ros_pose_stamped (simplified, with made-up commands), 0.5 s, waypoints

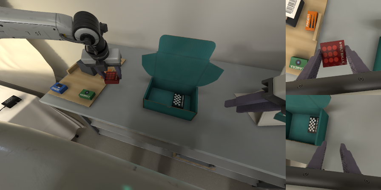R 429 -226 161, 31 30 -90, 2 -95 -31, 39. L 479 281 124, 33 12 -94, 33 -95 0, 64. Base. Head 17 52. Camera 142 22 484, 59 18 -79, 29 -96 0
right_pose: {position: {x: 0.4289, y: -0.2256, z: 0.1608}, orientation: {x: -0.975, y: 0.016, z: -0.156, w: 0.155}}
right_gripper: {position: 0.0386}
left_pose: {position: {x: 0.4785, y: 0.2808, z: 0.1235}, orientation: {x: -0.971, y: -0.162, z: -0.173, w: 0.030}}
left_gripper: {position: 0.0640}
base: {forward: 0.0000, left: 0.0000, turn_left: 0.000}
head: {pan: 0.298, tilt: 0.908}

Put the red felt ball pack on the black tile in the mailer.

right_pose: {position: {x: 0.4290, y: -0.2257, z: 0.1608}, orientation: {x: -0.975, y: 0.016, z: -0.156, w: 0.156}}
left_pose: {position: {x: 0.4888, y: 0.0828, z: 0.1188}, orientation: {x: -0.984, y: -0.034, z: -0.172, w: 0.005}}
left_gripper: {position: 0.0582}
head: {pan: 0.296, tilt: 0.907}
